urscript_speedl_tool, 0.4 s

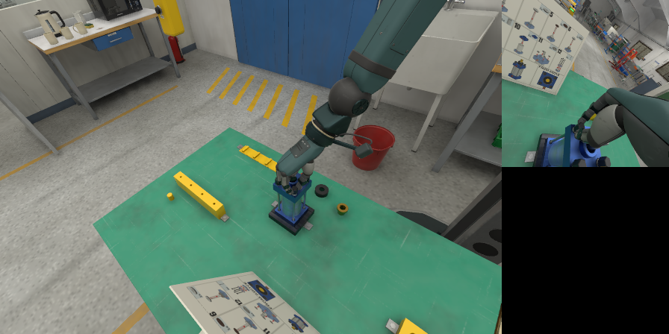R 56 462 360, 0 100 0, -96 0 -28, 1, tips 13 35 124, 19 57 126, 7 44 71. Base. Camera 645, -8 72 69, 99 11 0

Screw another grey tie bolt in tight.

speedl(in_tool([0.000, 0.000, 0.000, 0.00, 0.00, 0.00]), a=5)
rq_move(249)
set_thumb([-0.012, -0.051, 0.015])
set_index([-0.010, 0.052, 0.017])
set_middle([0.000, 0.000, 0.000])
set_base([0.000, 0.000, 0.000])
